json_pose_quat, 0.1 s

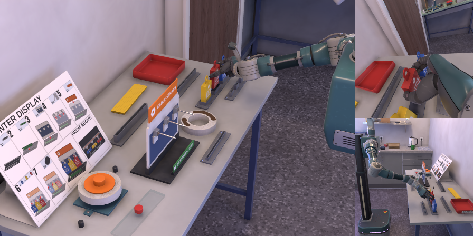R 615 -534 874, 82 -2 -57, -1 -100 2, 53, tips 15 11 125, 24 79 126, 6 78 125, -10 40 61, -21 39 55. Base. Camera -11 1247 1893, 34 -76 -55, -91 -41 0
{"arm": {"position": [0.615, -0.534, 0.874], "rotation": [0.013, 0.887, 0.000, 0.461], "gripper": 0.053, "thumb": [0.015, 0.011, 0.125], "index": [0.024, 0.079, 0.126], "middle": [0.006, 0.078, 0.125], "ring": [-0.010, 0.040, 0.061], "little": [-0.021, 0.039, 0.055]}, "base": [0.000, 0.000, 0.000]}

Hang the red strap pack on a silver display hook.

{"arm": {"position": [0.615, -0.534, 0.879], "gripper": 0.038, "thumb": [0.016, 0.026, 0.123], "index": [0.023, 0.072, 0.125], "middle": [0.006, 0.070, 0.123], "ring": [-0.010, 0.041, 0.058], "little": [-0.021, 0.039, 0.053]}}
